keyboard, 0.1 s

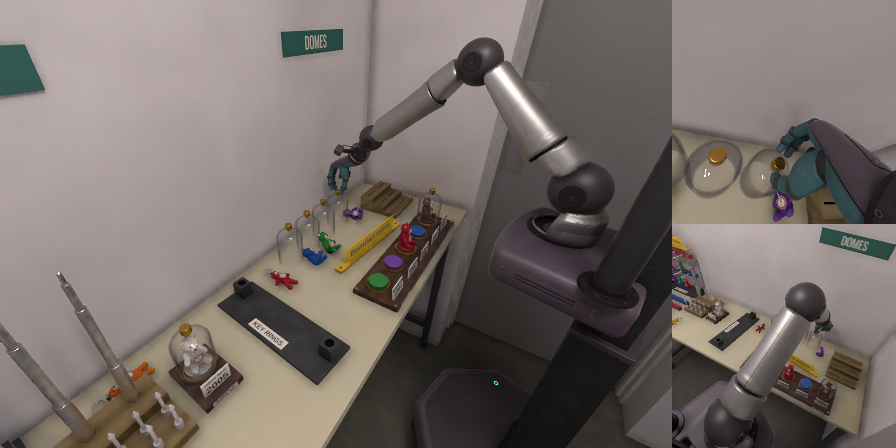R 4 511 1038, -11 99 -8, -60 0 80, 30, tips 15 25 124, 24 69 125, 6 69 125, -10 40 66, -22 39 59. Base. Camera 1499, 0 54 84, 100 0 0

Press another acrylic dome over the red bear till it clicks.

> a1 f2
